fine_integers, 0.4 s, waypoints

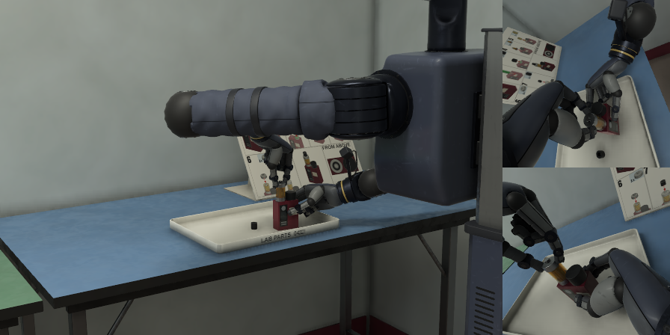R 519 -7 51, 20 88 -43, 97 -22 0, 23, tips 16 27 124, 24 65 126, 6 66 125, -10 43 56, -22 42 51. L 524 16 127, 0 0 -100, -25 97 0, 9, tips 14 -30 124, 16 -64 125, 6 -43 66, -10 -40 58, -21 -40 53. Base. Camera -810 1141 532, 77 -60 -21, -62 -79 -2
51912,-714,5077,-17252,-13693,-10917,2291,1563,2733,12421,2411,6493,12583,615,6556,12480,-984,4299,5597,-2180,4203,5064,52388,1610,12665,-4014,31142,11,877,1381,-2968,12408,1639,-6359,12549,630,-4332,6580,-959,-4014,5837,-2125,-4009,5335,0,0,0

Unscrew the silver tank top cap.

51918,-713,5147,-17266,-13691,-10915,807,2052,5921,11124,2138,4700,11972,598,5310,11873,-1008,4244,5580,-2111,4122,5130,52327,1580,12627,-13475,28376,14,0,1803,-4668,11906,1821,-4799,12008,630,-4433,6307,-960,-4115,5659,-2138,-4145,5125,-3,-1,-7
